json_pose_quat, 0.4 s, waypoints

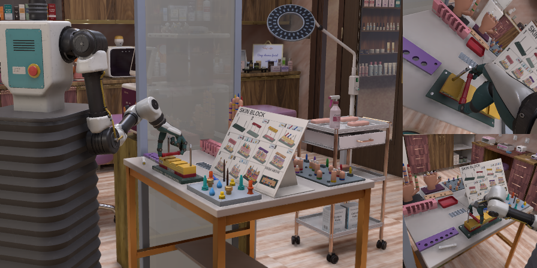R 390 -331 84, 0 0 -100, 72 -69 0, 82, tips 15 -1 124, 24 100 125, 6 92 125, -10 42 57, -22 41 52. Base. Camera -1681 -1116 588, 94 30 -19, 30 -95 0
{"arm": {"position": [0.390, -0.331, 0.084], "rotation": [0.001, -0.920, -0.391, 0.001], "gripper": 0.082, "thumb": [0.015, -0.001, 0.124], "index": [0.024, 0.100, 0.125], "middle": [0.006, 0.092, 0.125], "ring": [-0.010, 0.042, 0.057], "little": [-0.022, 0.041, 0.052]}, "base": [0.000, 0.000, 0.000]}

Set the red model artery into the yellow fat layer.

{"arm": {"position": [0.388, -0.330, 0.066], "rotation": [0.001, -0.927, -0.375, 0.001], "gripper": 0.081, "index": [0.024, 0.099, 0.125], "middle": [0.006, 0.093, 0.125], "ring": [-0.010, 0.042, 0.058], "little": [-0.021, 0.040, 0.052]}}
